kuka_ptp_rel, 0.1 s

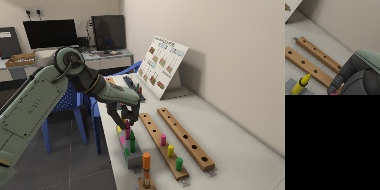R joints -69 6 113 -29 -88 39, 345 445 111, 7 3 -100, 92 39 8, 2, tips 18 41 148, 22 70 150, 8 54 75, -14 52 67. Torso joints 685. Camera 435 -18 450, -7 89 -45, 100 7 -2

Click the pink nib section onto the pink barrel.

GRIP(5.0)
SET_thumb({thumb_x 0.1, thumb_y -2.6, thumb_z 0.2})
SET_index({index_x -1.0, index_y 2.3, index_z 0.0})
